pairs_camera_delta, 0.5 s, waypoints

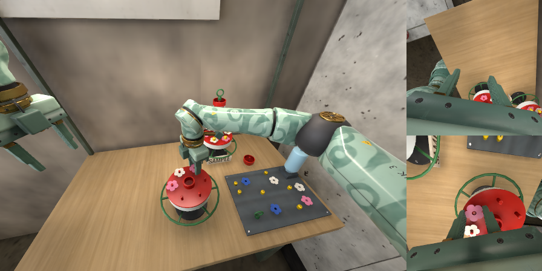R -31 114 492, -1 79 62, 52 53 -67, 36. L -339 43 311, 0 78 62, 31 -59 74, 60. Base. Head 0 38. Camera 542, 0 -79 -61

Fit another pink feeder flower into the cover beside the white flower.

R: position x=+0 y=+9 z=+7 grip=+15 | L: position x=+0 y=+0 z=+0 | base forward=+0 left=+0 turn_left=+0.0 | head pan=-0.1 tilt=+0.0
